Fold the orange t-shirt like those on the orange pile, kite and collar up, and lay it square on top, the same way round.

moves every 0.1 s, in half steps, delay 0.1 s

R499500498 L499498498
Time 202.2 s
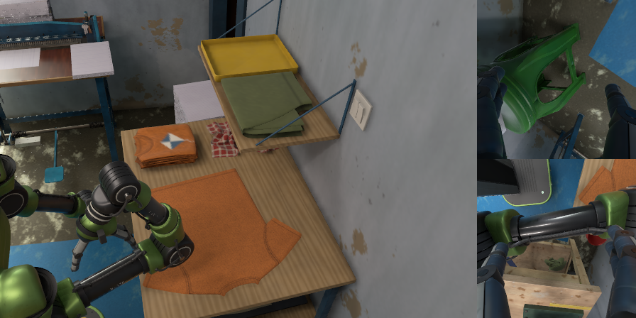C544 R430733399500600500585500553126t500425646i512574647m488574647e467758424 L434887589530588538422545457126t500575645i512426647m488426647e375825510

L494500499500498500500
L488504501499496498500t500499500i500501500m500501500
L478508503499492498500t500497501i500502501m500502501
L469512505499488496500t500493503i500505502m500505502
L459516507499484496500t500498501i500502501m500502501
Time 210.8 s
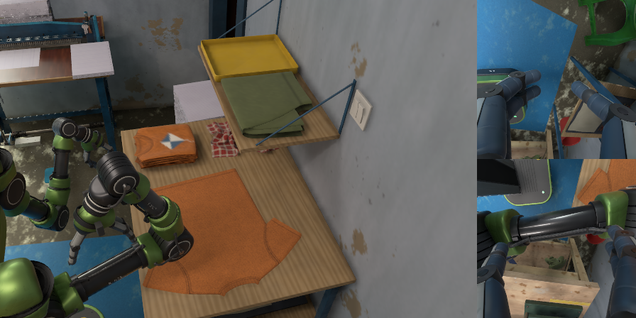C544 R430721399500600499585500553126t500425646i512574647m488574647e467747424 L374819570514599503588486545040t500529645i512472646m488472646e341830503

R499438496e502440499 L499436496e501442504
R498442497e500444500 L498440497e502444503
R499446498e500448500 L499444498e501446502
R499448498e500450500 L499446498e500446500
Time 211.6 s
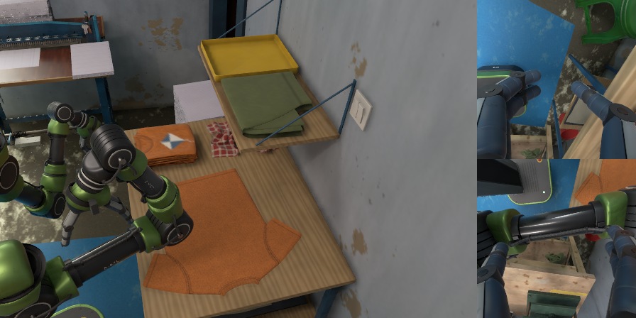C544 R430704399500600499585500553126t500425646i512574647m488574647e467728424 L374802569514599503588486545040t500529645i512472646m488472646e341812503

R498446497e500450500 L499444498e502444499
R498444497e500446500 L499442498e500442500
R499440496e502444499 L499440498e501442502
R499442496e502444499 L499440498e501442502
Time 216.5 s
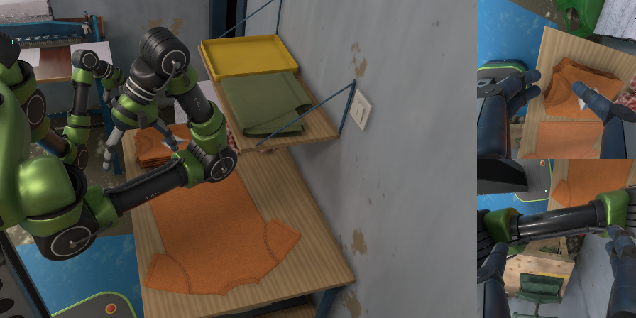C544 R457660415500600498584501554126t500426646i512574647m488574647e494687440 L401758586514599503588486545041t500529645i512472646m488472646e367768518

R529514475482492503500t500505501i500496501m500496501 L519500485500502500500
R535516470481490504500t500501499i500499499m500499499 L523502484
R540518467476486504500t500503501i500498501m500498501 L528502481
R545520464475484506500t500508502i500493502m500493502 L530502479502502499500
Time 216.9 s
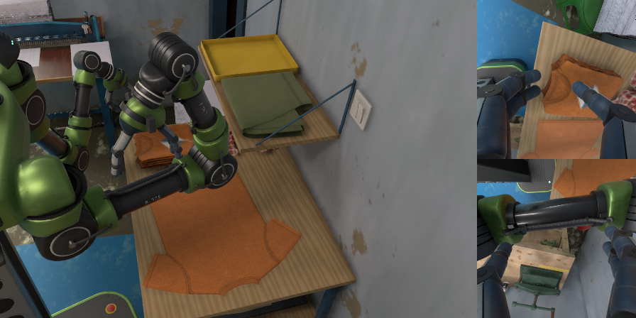C544 R462663411498599489582508557122t500430646i512570647m488570647e494693438 L404758584514599503589487544041t500529645i512472646m488472646e368769516

R550522460472482505500t500501500i500499500m500499500 L533502474502504499500
R556524458472480505500t500506501i500495501m500495501 L535504473
R563524458470478506500t500498498i500502498m500502498 L539506473500504500500
R570526456469474507500t500501500i500501500m500501500 L543506470
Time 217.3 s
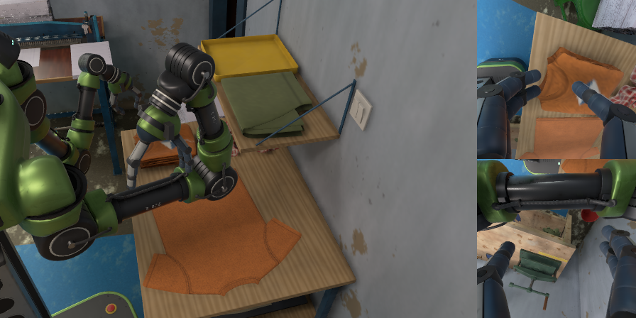C544 R472667404497596472574521564112t500436647i512565648m488565648e494702436 L411759580514599503589486543041t500529645i512472646m488472646e370769514

R575530457470472509500t500510501i500493501m500493501 L545506471500504500500
R578532458470470509500t500502499i500498499m500498499 L546508468
R580534461472468509500 L546510468501504502500
R581536466472468509500t500498498i500500498m500500498 L546510468501504502500
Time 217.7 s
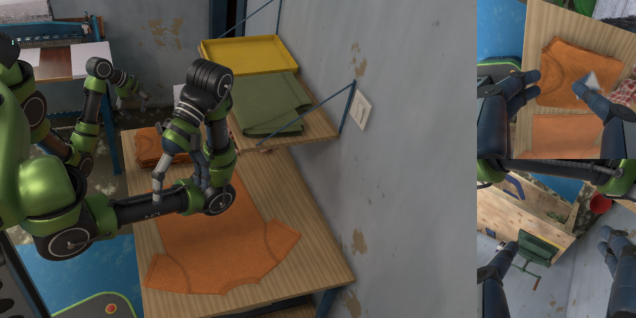C544 R483671398497591458564534569105t500440647i512562648m488562648e493713432 L417761576514599503590486541041t500529645i512472646m488472646e373770511

R580538468475466510500i500501500m500501500 L546510468502504499500
R581540473477466509500t500508501i500495501m500495501 L546510468502504499500
R582542477480466509500t500502500i500497500m500497500 L546512468502504499500
R581546483482464510500t500504500i500497500m500497500 L544512469500504500500
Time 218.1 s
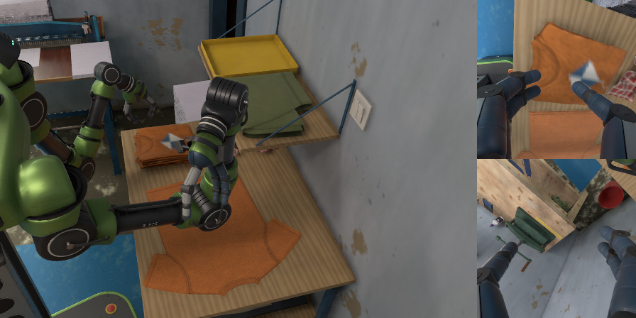C544 R498678393501583444546549574100t500442646i512560647m488560647e491724428 L426763570513599503591486539041t500529645i512472646m488472646e375771507

R580550485485464510500t500512501i500491501m500491501 L545512471500504500500
R578552489486464512500t500501499i500497499m500497499 L545512471500504500500
R578556492488464511500t500498499i500498499m500498499 L544512469500504500500
R577558498491464511500t500502500i500499500m500499500 L544512469502504499500
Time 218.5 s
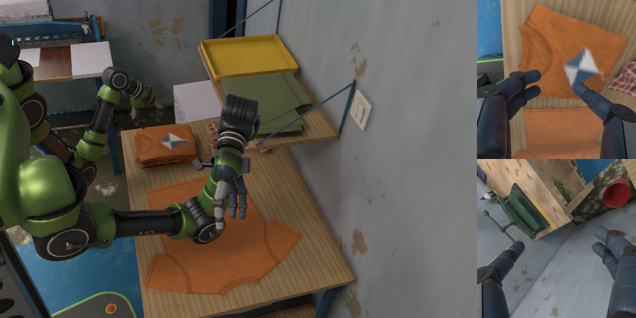C544 R509685391506579439530556577090t500447646i512555647m488555647e487733424 L432765566513599503592487537041t500529645i512472646m488472646e376772505

R574560502492464510500t500509500i500495500m500495500 L543512470502504499500
R571562507494462512500t500502500i500499500m500499500 L543514470502504499500
R567566509496462512500t500505500i500495500m500495500 L543514470500504500500
R564570514499462513500t500497500i500498500m500498500 L543514470500504500500
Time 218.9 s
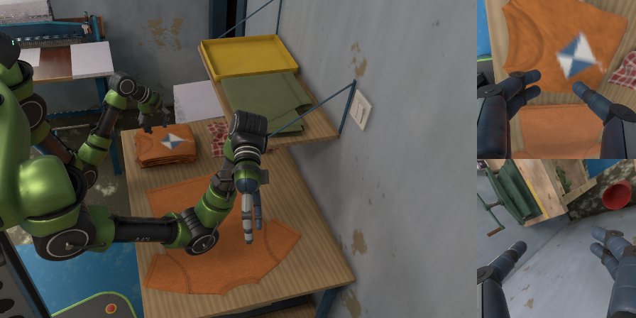C544 R521695392513577438511561578085t500451646i512553647m488553647e483741421 L439767562513599503593486535041t500529645i512472646m488472646e378772502

R561570518501464512500 L543514470500504500500
R559572522501464512500t500499500i500498500m500498500 L543516470500506500500
R556574527504464512500t500504500 L543518470
R552578532505464514500t500502500i500498500m500498500 L543518470501506502500
